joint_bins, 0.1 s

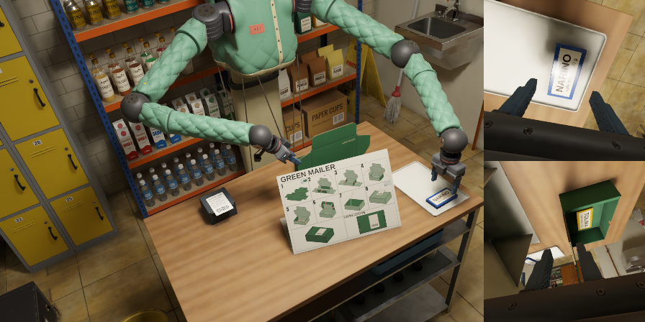R joints 68 55 -87 109 103 -52 -46, 707 -157 1015, -3 63 -78, -100 1 5, 37. L joints 65 28 -73 52 70 -80 -61, 999 318 887, -1 -1 -100, 99 13 -1, 81. Torso joints 853. Base. Camera 1893 -669 2058, -76 19 -62, 36 92 -15

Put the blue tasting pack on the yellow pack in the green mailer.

128 128 128 128 128 128 128 85 128 128 128 128 128 128 128 187 128 128 128 128
